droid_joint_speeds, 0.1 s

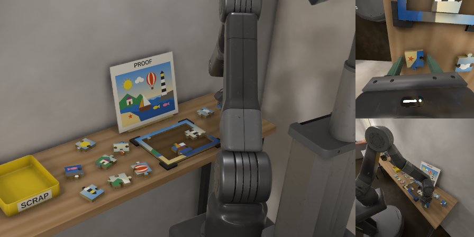R joints 29 49 82 0 49 -137, 490 -316 21, 0 0 -100, 95 30 0, 64. Torso joints 418. Base. Camera -574 586 822, 73 -47 -49, -51 -86 5

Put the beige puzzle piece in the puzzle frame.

[0.00, 0.00, 0.00, 0.00, 0.00, 0.00, 0.62, 0.000, 0.000, 0.000, 0.00]
